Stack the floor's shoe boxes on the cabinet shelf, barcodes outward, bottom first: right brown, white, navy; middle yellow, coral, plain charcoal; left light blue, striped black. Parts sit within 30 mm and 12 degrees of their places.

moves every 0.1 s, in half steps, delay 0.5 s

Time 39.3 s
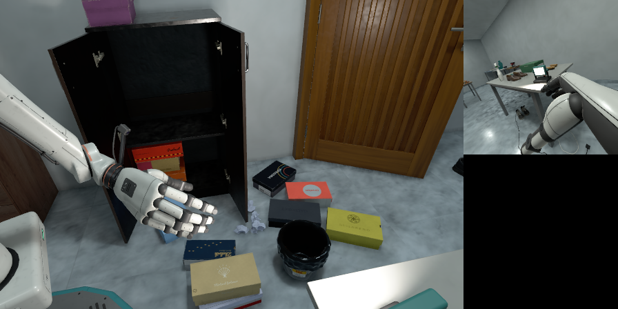C534 R469621384578557526545477414136t521485675i530648677m506649678r482650673l460647646e361508358

hold
Rt500498500i500503499m500501500
Rt500488495i500512494m500508495r500504498l500501499
Rt499477488i500526483m500514490r500509494l499508495
Rt500471481i500530476m500526482r500526481l498516489
Rt502477481i500523478m500523480r500530478l497526478
Rt500486487i500509489m500513487r500523479l497524476
Rt497495493i500504494m500509490
Rt499498497m500507494l498507490
Rt501500499i500499500m500502499r500499501l500500499
R509504505499496502500t501506504i500492509m500492509r500493508l502493509
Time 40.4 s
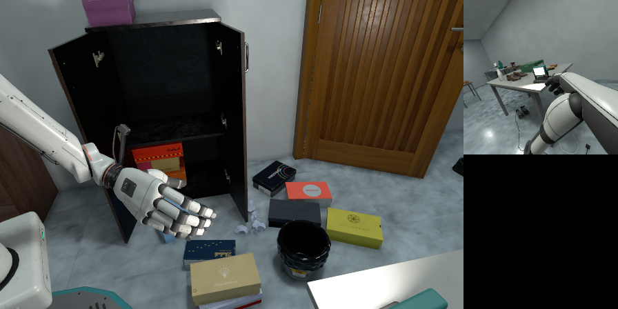C534 R469621384578557525545477414136t521456659i530677657m505671663r482669659l459658638e361508358

R521512515496490505500t501510509i500488512m500488512r500488512l503489512
R534520527492482506500t500512511i500488512m500487512r500488512l502494506
R544524536489476507500t500510509i500494505m500494505l501496504
R549530544488472507500t500505504i500494505m500495504r500495505l501497503
R551534546486470506500r500496503
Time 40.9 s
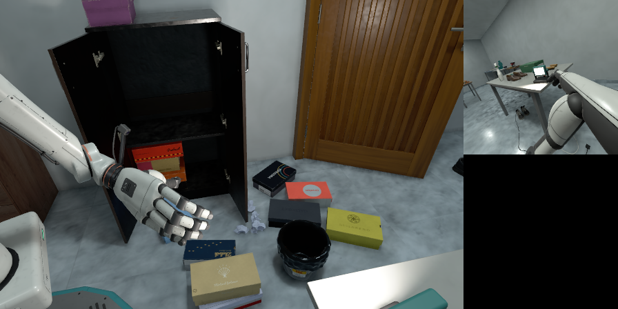C534 R469621385578557526545477414136t521448649i530683649m505683651r482684645l457675621e361508358

R548538548486470506500
R546538549486468506500t500501500
R542540548484468506500
R539542545484468504500
R535544544484466504500
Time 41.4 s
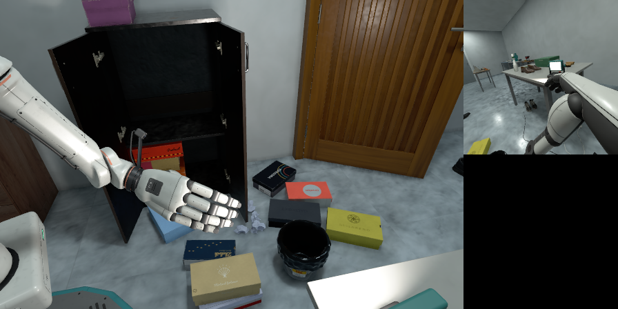C534 R480628395568564535563472428136t521462662i530668664m505669665r482670660l460665632e369511362

R531548543484466504500
R525550541485468502500
R522554538485468502500t500498500
R516556536485468502500t500501501i500496502m500498501
R513558533485468500500t500497499i500500499m500500501
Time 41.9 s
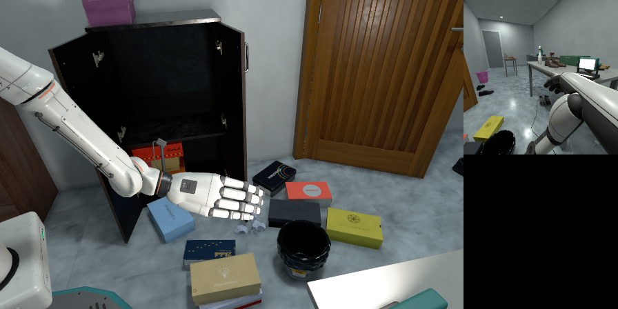C534 R491641408552573543583467455136t521463662i530666665m505667666r482668661l460664633e383517366

R509562532485466500500t500502500i500501499m500501500
R505564531487468500500t500501501i500501500m500499500
R500566527487468500500t500510505i500494503m500496501
R496570526487466500500t500502500i500501500m500501500
R492572521487466500500t500500499
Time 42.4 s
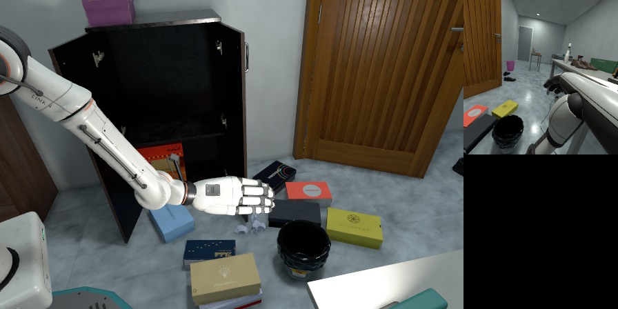C534 R497657419536582545593465488136t522464663i530664666m506666666r482668661l460664633e397526368

R489574517487468502500i500504498m500502499
R483576516487468502500
R480580513487466500500
R474582509489466501500
R471582506489466501500
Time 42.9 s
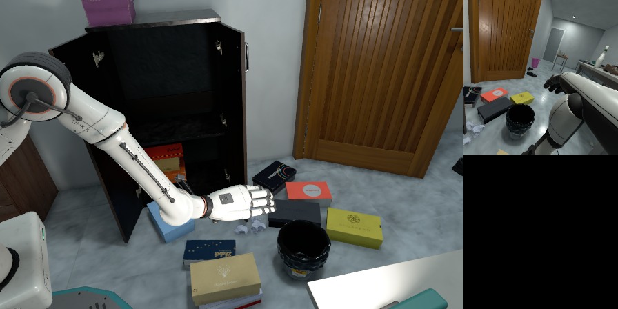C534 R497676427521588542592467523136t522468665i530665666m506666667r482668661l460664633e410539370

R466582502489466501500
R463584499489466503500
R460584494489466503500
R455586489489466503500
R452586486491468503500
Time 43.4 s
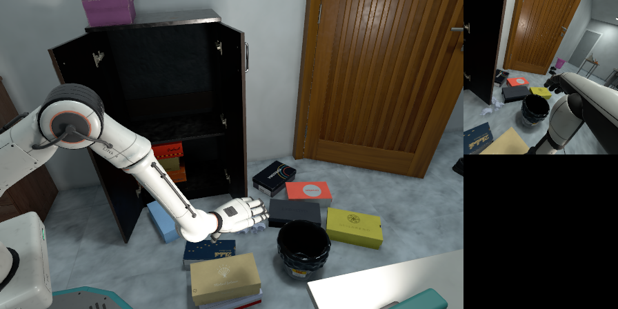C534 R491698431507593535579474555136t521467664i530667665m506667666r482668661l460664633e420554370

R449586483491468503500
R446584480491466503500
R445584475490466505500
R444580471490468505500
R443578468491470503500
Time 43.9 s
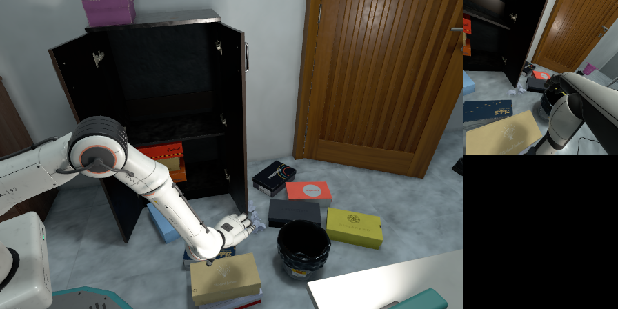C534 R480723429495597524557483580136t521467664i530667665m506667666r482668661l460664633e427571370

R443574466491470503500
R446570465490472505500
R452560465491476503500
R457552468491478503500
R468538476493482502500
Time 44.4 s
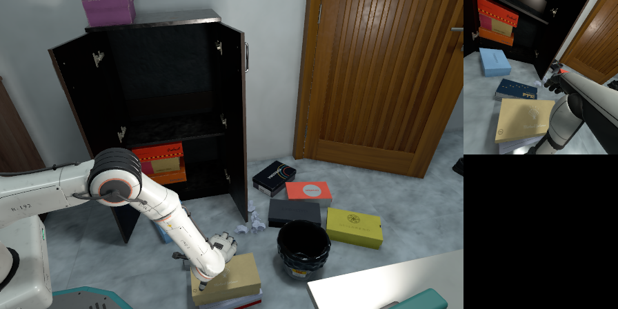C534 R464746422484598511529494596136t521467664i530667665m506667666r482668661l460664633e430590369

R474528482495488503500
R483516489498494501500
R495504496
hold
hold
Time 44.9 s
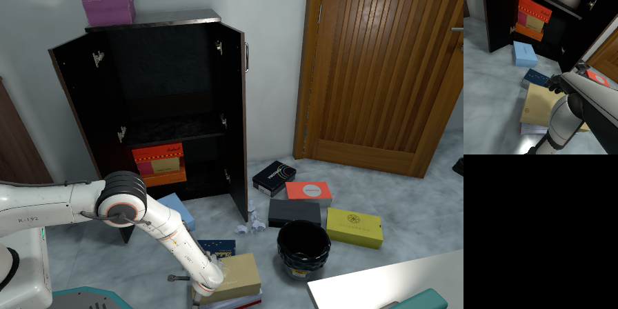C534 R451764412479598498504503600136t521467664i530667665m506667666r482668661l460664633e430605368

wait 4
B501499501
B508496505
B520490512
B532483519
B542478525
B549475530
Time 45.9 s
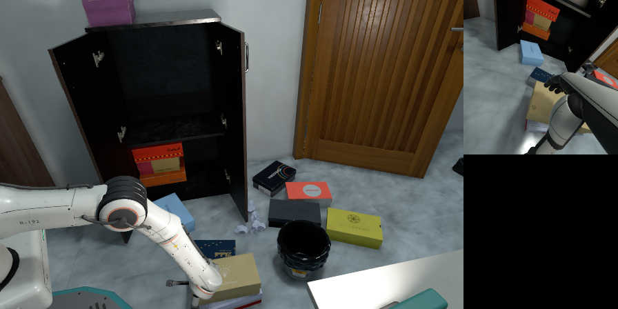C534 R448767410479598495500505600136t521467664i530667665m506667666r482668661l460664633e430608368

B552474532
R498498499 B551475532
B546477529
B539480524
B529485518
